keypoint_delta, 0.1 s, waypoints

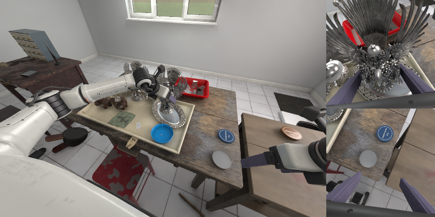R 320 379 131, 4 97 25, 99 0 -13, 106. L 20 412 517, 38 77 52, 81 0 -59, 96. Camera 545, 0 69 72, 100 0 0

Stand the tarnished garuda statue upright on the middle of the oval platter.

R500500499500500500500500501 L509520502493501503510500493
